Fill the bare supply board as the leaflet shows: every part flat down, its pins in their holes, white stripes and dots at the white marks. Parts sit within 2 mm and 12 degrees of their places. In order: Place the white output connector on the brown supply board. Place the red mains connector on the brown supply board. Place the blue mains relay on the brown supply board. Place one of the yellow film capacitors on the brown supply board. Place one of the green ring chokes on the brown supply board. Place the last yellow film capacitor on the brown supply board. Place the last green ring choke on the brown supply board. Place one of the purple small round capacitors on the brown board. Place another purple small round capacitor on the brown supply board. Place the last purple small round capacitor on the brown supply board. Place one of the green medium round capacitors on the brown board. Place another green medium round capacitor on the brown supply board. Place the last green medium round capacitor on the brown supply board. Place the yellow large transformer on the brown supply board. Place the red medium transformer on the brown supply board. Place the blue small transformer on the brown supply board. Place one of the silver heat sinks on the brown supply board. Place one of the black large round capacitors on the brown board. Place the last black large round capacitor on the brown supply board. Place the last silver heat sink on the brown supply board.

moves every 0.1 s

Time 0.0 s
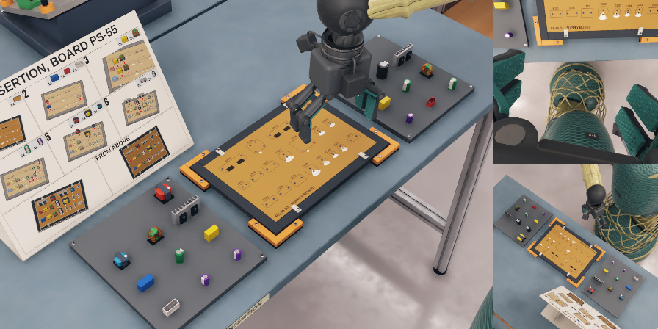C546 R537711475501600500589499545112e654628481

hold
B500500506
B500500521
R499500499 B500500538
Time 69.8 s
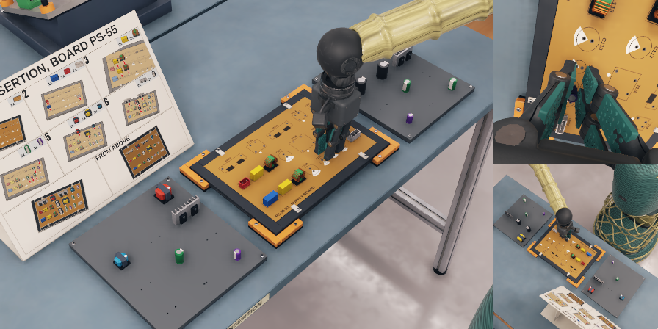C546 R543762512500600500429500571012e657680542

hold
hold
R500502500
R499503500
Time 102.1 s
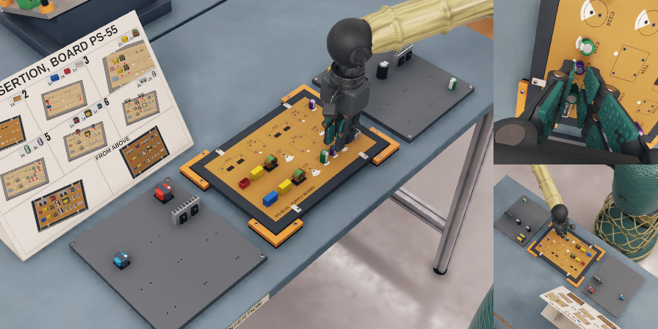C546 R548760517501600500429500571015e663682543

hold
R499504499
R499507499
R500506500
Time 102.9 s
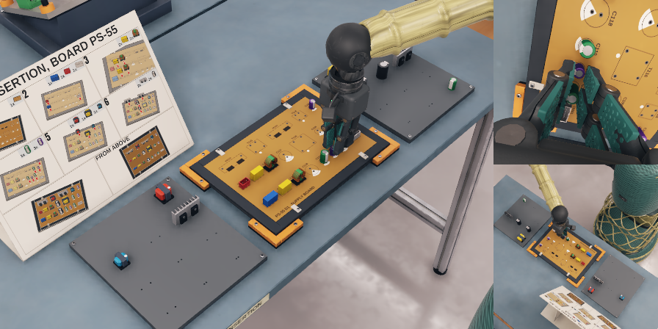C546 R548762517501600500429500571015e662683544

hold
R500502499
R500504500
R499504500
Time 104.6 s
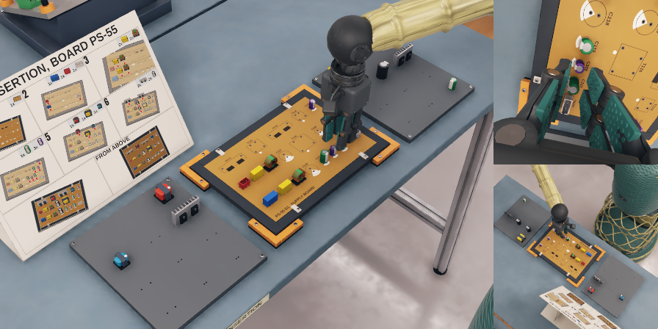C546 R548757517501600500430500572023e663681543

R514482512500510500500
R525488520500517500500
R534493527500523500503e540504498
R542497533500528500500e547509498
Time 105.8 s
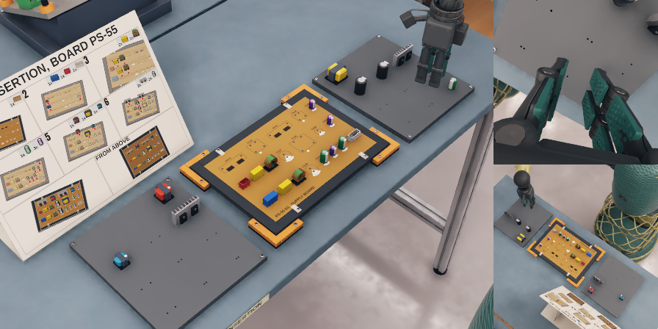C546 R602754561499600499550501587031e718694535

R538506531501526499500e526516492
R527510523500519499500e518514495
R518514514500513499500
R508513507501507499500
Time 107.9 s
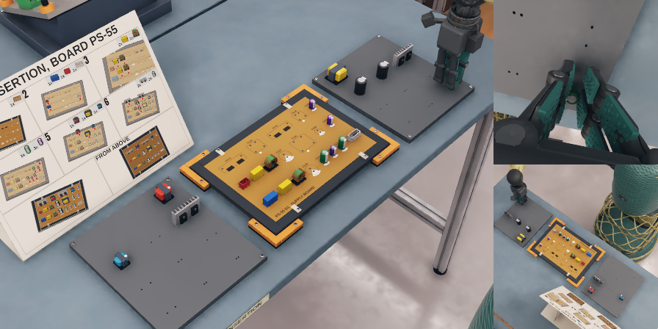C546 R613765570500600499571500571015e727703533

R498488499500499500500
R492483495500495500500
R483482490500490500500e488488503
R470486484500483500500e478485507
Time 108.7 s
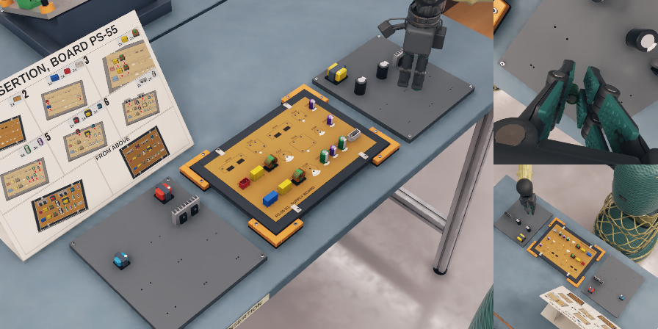C546 R586755555501600500523500597015e707690538

R443496470500467501500e450484510
R444497470500467501500e449487509
R444499469500467501500e448491508
R444499469500467501500e446492506
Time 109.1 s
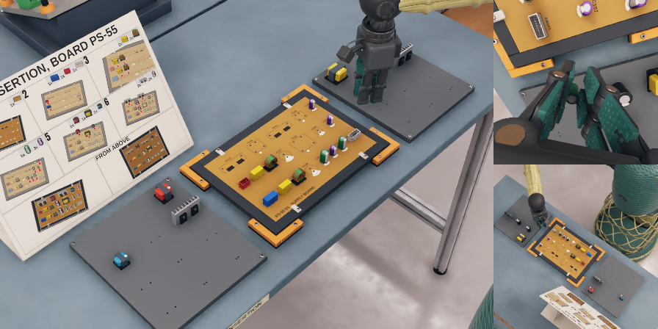C546 R561754542501600500473500596015e683683542

R445499470500468501500e446494504
R450499472500471501500e450497502
R456501475499474501500e456500501
R467510482499481501500e466505502
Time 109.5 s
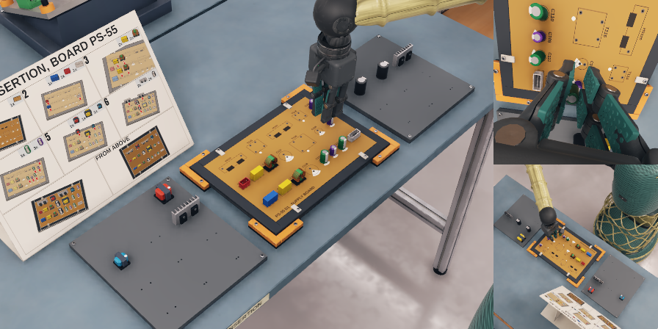C546 R541755530501600500436501577015e661682543

R478519489500488501500e477509504
R490516495500493501500
R497508499
hold
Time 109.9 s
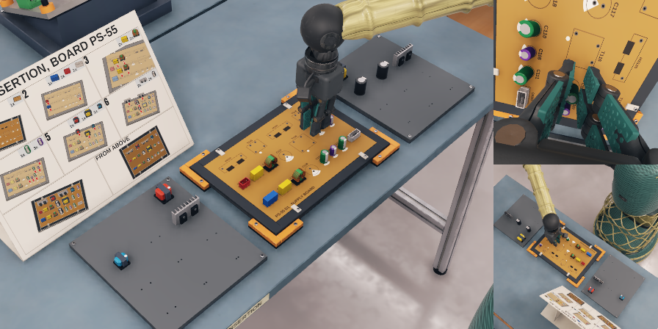C546 R537761528500600500429500571015e654684544

hold
R500500500
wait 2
R500502500
R500503499
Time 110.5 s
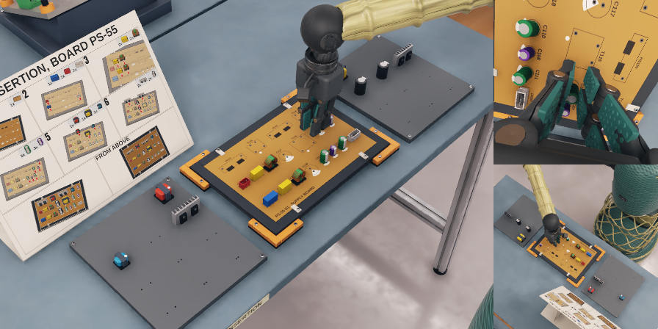C546 R537761528500600500429500571015e654684544

R500503499
R500502500
R500502500
R500501500
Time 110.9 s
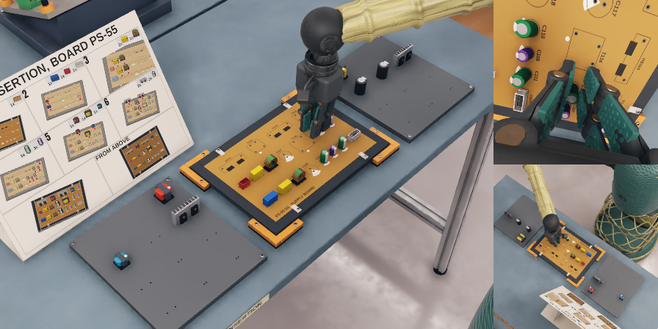C546 R537762528500600500429500571015e654685544

hold
R500500499
R500502499
R500504500
R500504500
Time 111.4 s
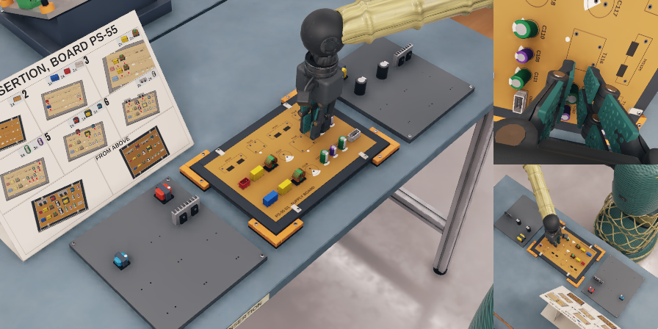C546 R537763528500600500429500571015e654685545

hold
hold
R500502500500500500510
R500502500500500500508
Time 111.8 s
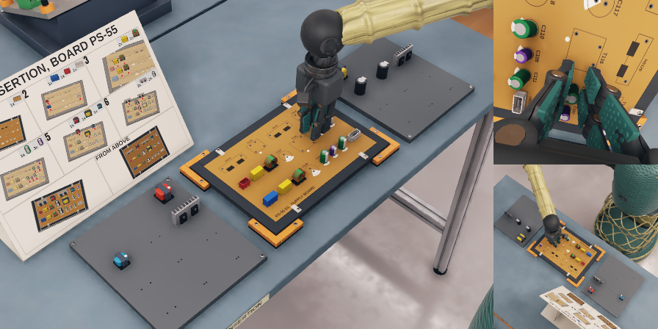C546 R537764528500600500429500571024e654685544

hold
hold
hold
hold
R500496500
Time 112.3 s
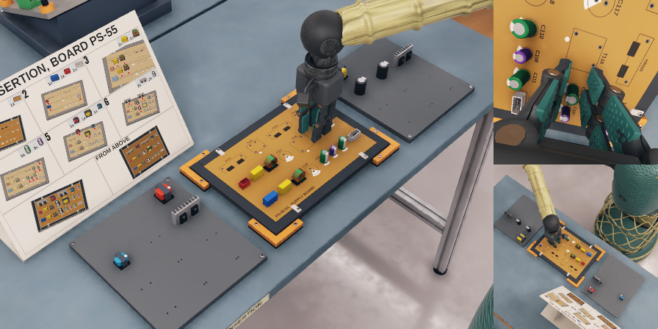C546 R537764528500600500429500571023e654685545

R500491499
R500485499
R500482501e502495498
R502481507e505497499
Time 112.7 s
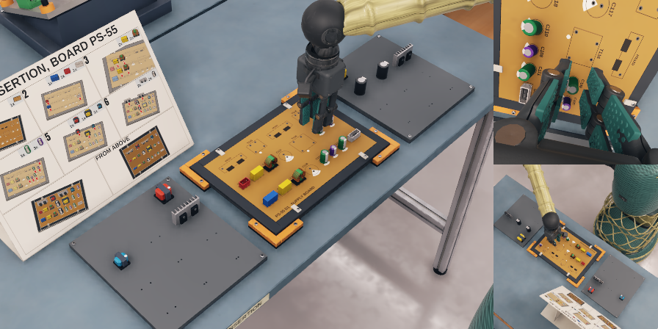C546 R537757529500600500429500571023e655683544

R505482515500500500508e508498499
R509486526e512501501
R512491536500500500518e514505503
R515496544e516508504
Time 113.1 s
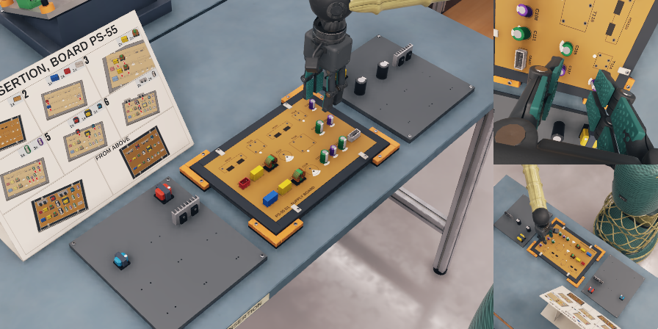C546 R541752542500600500429500571041e660684544

R516498549500500500509e515510504
R516500551e514510504
R516502550e511509504
R515504546e509510504
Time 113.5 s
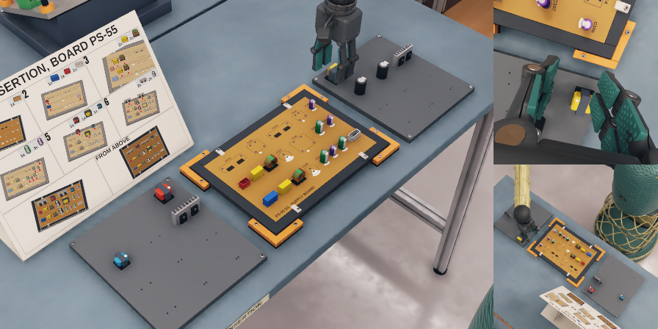C546 R548752564500600499429501571050e666688546

R513506541e507510504
R509512530e504510504
R506516519e502509504
R503513508e501505502
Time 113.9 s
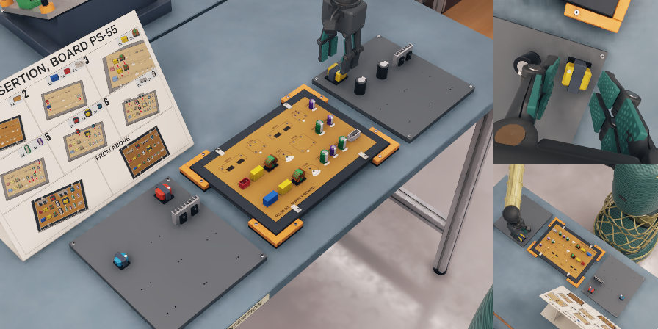C546 R552757576500600499429501571050e668693548

R501506502e500503501
R499502499
hold
hold
hold
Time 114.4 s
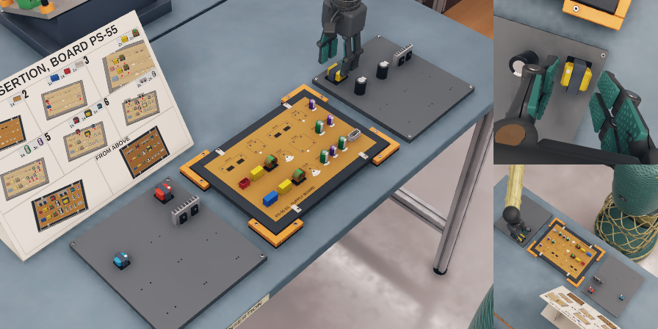C546 R552759576500600500429500571050e669693548

hold
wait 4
R499508500
R499516500
R500516500
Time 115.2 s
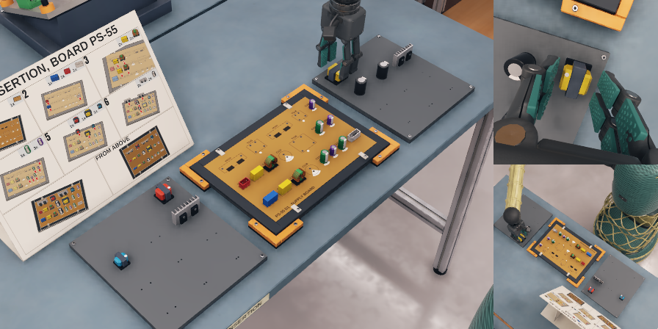C546 R552762576500600500429500571050e668694549

R501510499
R500504499
hold
hold
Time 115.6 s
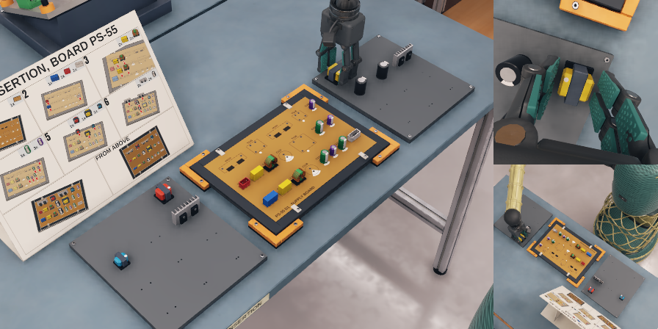C546 R552765576500600500429500571050e668695549

R500500499500500500460
R500499499500500500460
R500499500500500500460
R500500500500500500490
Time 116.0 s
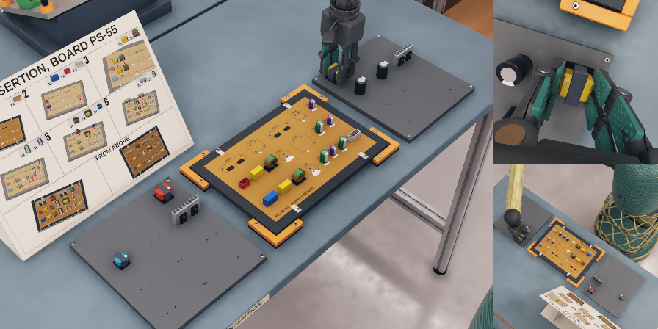C546 R552765576500600500429500571036e668695549

R500500499500500500490
R499499499500500500490
hold
hold
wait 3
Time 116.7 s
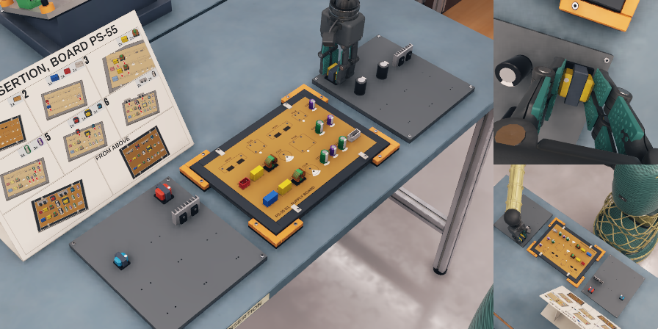C546 R552765576500600500429500571035e668695549

R500494499
R500487498e500497499
R497478491e499493498
R493474482e496488496
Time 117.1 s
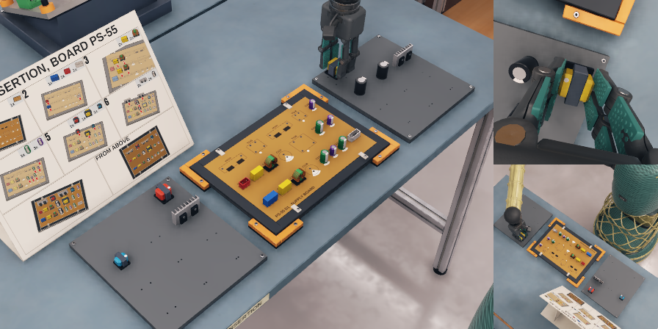C546 R551758574500600500429500571035e668694548

R487479469e492487495
R482487458e489488495
R479492449e485487495
R477493444e481486494
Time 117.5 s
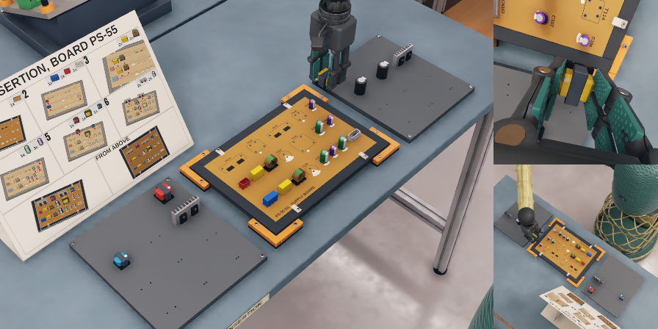C546 R543753554500600500429500571035e664688546

R476495442e478487494
R476498443e476489494
R478500447e476489494
R482502453e478491494
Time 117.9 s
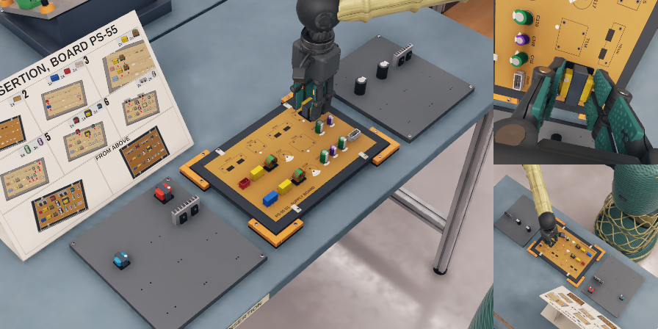C546 R533753530500600500429500571035e653682543

R487513465e482499498
R490524478
R495520490
R499509497
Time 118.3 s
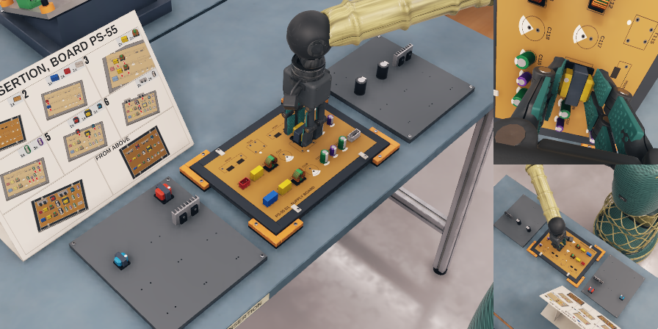C546 R530760522500600500429500571035e647682543

R500502499
hold
R500500500
hold
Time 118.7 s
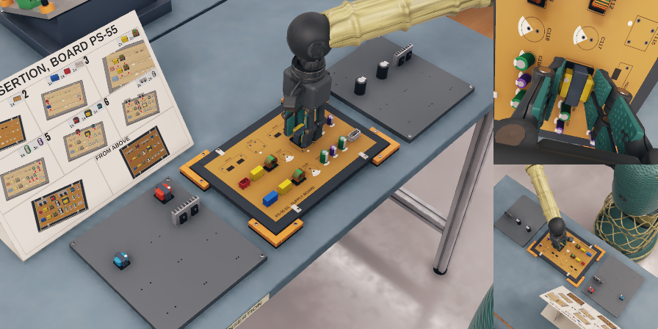C546 R530761522500600500429500571035e647683543

hold
hold
R500502500
R500503500
R500503500
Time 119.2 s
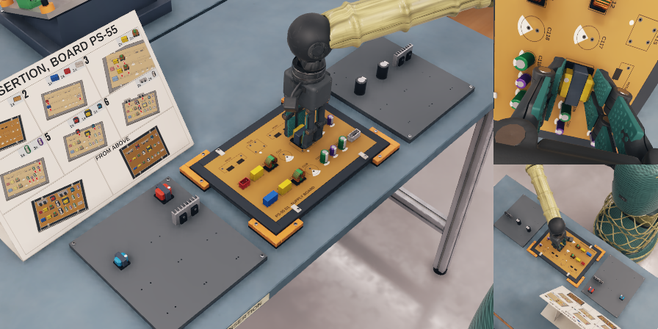C546 R530761522500600500429500571035e647683543

R500502499
R500501500
hold
R499500499
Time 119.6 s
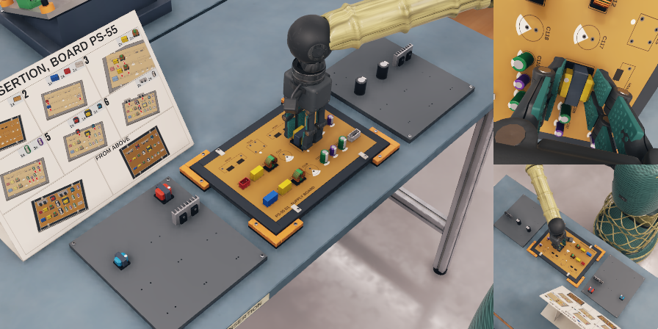C546 R530762522500600500429500571035e647683543

hold
R500502499
R500504499
R500503500
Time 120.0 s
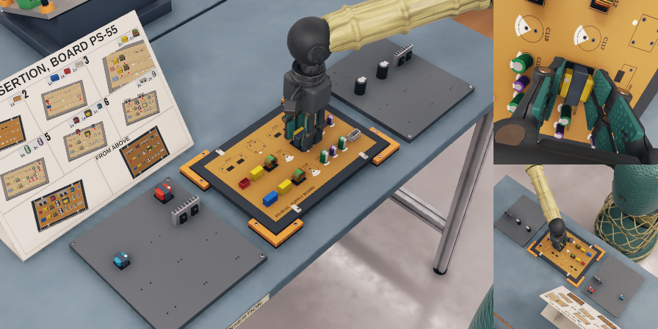C546 R530763522500600500429500571035e647683543

hold
hold
R499501500500500500510
R499501500500500500507
hold
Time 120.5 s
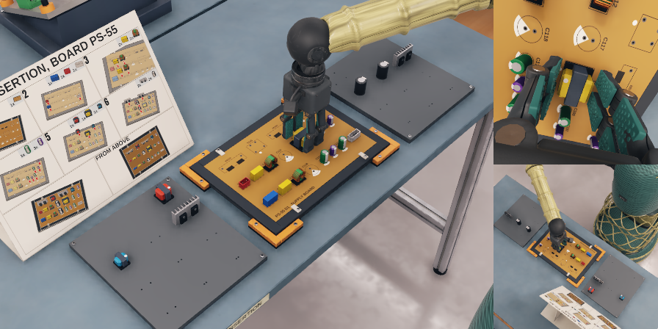C546 R530764522500600500429500571046e646683543

R500500500
hold
hold
hold
R500495499
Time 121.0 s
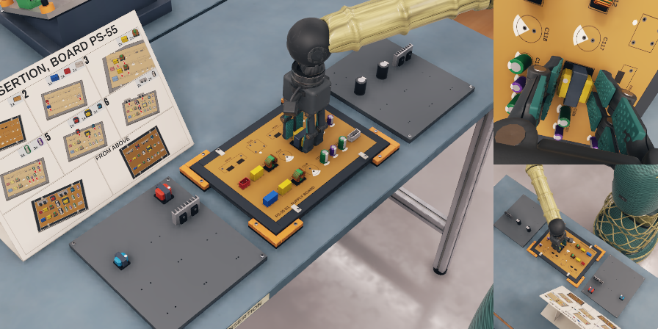C546 R530764522500600500429500571043e646683543

R500490499e502499500
R500484499e503497499
R499481499500499500500e502494497
R493479496500495500500e495493495
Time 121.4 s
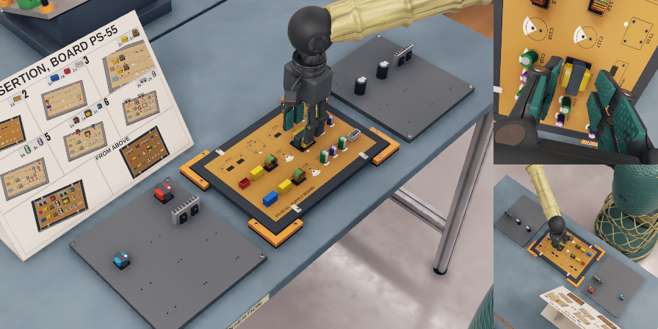C546 R530756522500600500428500570043e647682542

R485482492500490500500e486495495
R473489487500484500500e473499495
R464495482500477500500e462503495
R456497477500472500500e454506493
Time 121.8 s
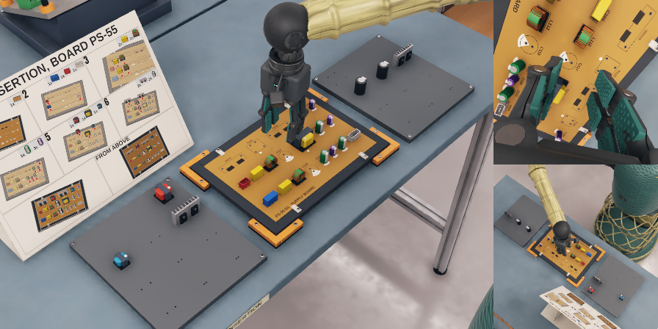C546 R517752515500600499411500546043e636681540

R452498475501469500500e450508490
R451500474501468500500e449511488
R450500474500467501500e449512486
R450502475500467501500e450513484
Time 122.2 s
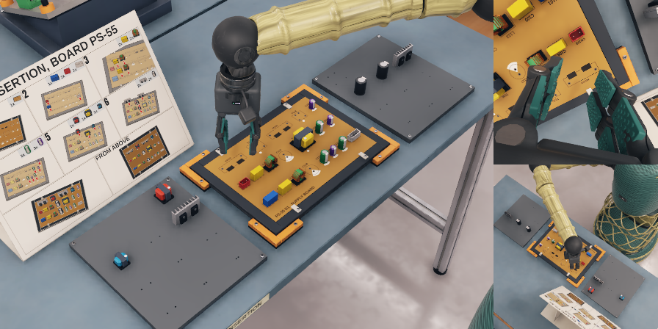C546 R495751504501600500400501498043e614685535

R450503475500468501500e450514482
R450504474501467501500e451516480
R451506475501468501500e451517477
R455506477500471501500e455515476
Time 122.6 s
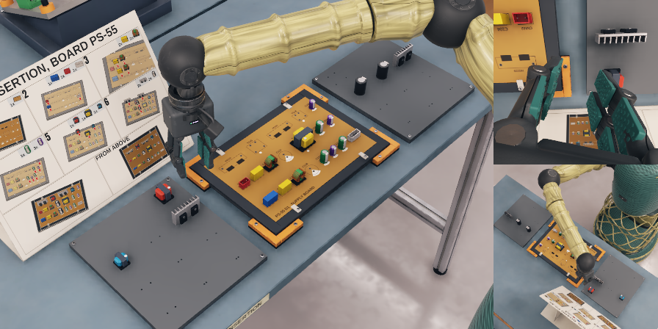C546 R473753493501600500413501451043e591692525

R460506480500474501500e462513477
R471511485501480501500e473514484
R481516491501487501500
R491513497
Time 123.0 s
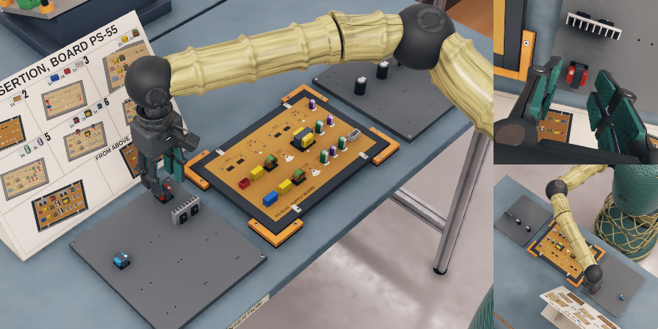C546 R462758487501600500429501430043e578699517

R497507499500499501500
R500502500
hold
hold
hold
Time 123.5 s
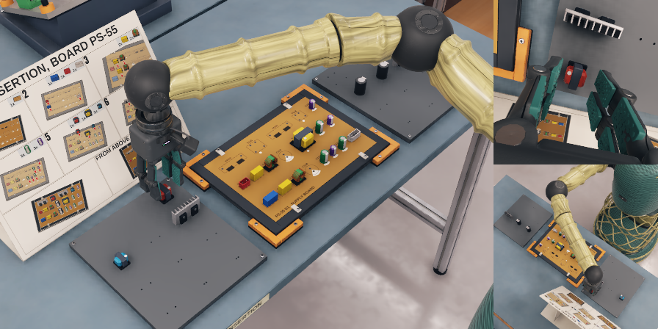C546 R461760487500600500429500429043e578699517

hold
hold
R501500500
hold
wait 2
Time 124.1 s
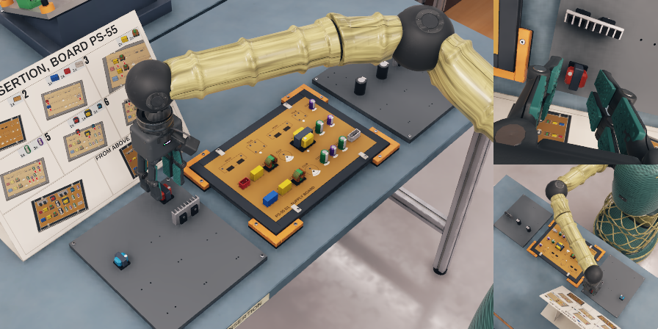C546 R461760487500600500429500429043e578699518

R500508500
R500515500
R499514500
R500509500
